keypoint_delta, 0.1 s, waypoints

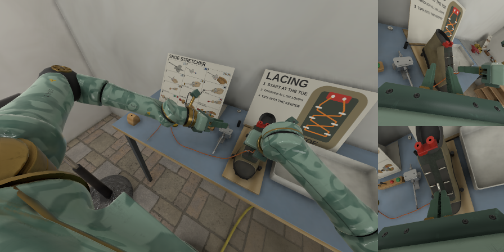R 245 419 295, 20 83 52, 84 13 -53, 3. L 126 381 378, 92 37 14, 28 -38 -88, 24. Base. Camera 573, 0 72 69, 100 0 0

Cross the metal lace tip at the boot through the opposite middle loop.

R517491526470534430460533431 L500500500 B500500500
